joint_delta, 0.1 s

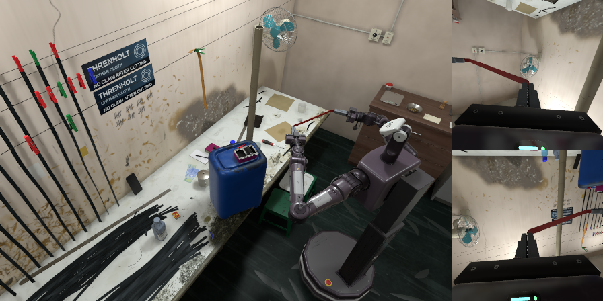R joints 16 39 14 130 -52 -15 71, 542 -179 590, 82 57 0, -57 82 0, 2. L joints 3 80 4 132 -12 -7 88, 541 184 591, 82 -57 0, 57 82 0, 2. Torso joints 699. Base. Camera -406 1243 1706, 62 -38 -69, -52 -86 1

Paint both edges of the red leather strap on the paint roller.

R499500502498502499497499 L513500484498504496499498 B483517500
